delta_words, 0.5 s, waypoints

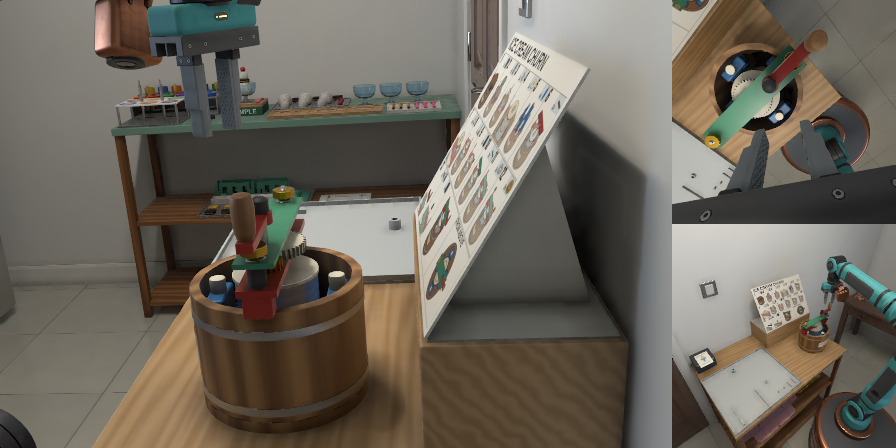R -136 135 766, 0 100 -1, -58 0 -81, 34. Camera 1284, -2 32 95, 100 7 0

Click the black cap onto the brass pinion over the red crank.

R left 29 up 34 away 9 cw 3
